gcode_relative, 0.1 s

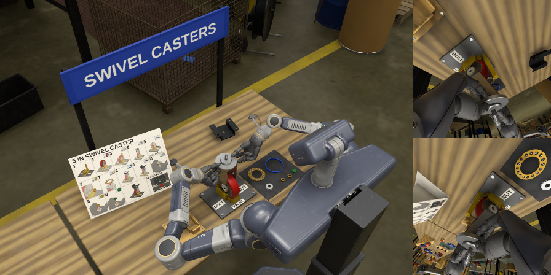R 473 -43 223, 8 100 1, -3 1 -100, 5, tips 15 37 124, 25 56 126, 6 57 125, -10 43 56, -22 42 51. L 474 49 225, 5 -100 -2, 3 -2 100, 5, tips 15 -39 124, 24 -58 125, 7 -59 125, -10 -43 56, -22 -42 51. Base. Camera -301 733 1472, 54 -44 -72, -63 -77 -1

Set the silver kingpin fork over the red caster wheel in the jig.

T1 G91 G1 X0.5 Y0.0 Z-0.7 A0.0 B0.0 C0.0 S0.0
T1 M100 (thumb) -0.3 -0.1 1.1
T2 G91 G1 X0.6 Y0.1 Z-0.8 A0.0 B0.0 C0.0 S0.0
